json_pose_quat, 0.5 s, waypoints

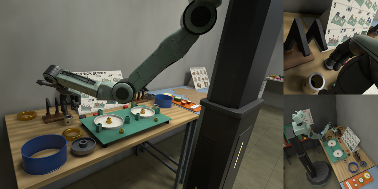R 610 305 95, -1 0 -100, 55 -83 0, 58, tips 19 18 149, 31 95 150, 8 95 150, -13 48 80. Base. Camera -289 588 503, 70 -65 -30, -65 -75 10
{"arm": {"position": [0.610, 0.305, 0.095], "rotation": [0.001, -0.957, -0.289, 0.004], "gripper": 0.058, "thumb": [0.019, 0.018, 0.149], "index": [0.031, 0.095, 0.150], "middle": [0.008, 0.095, 0.150], "ring": [-0.013, 0.048, 0.080]}, "base": [0.000, 0.000, 0.000]}

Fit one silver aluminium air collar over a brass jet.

{"arm": {"position": [0.616, 0.312, 0.093], "rotation": [0.004, -0.964, -0.264, 0.002], "gripper": 0.057, "index": [0.031, 0.094, 0.150], "ring": [-0.013, 0.048, 0.079]}, "base": [0.000, 0.000, -0.001]}
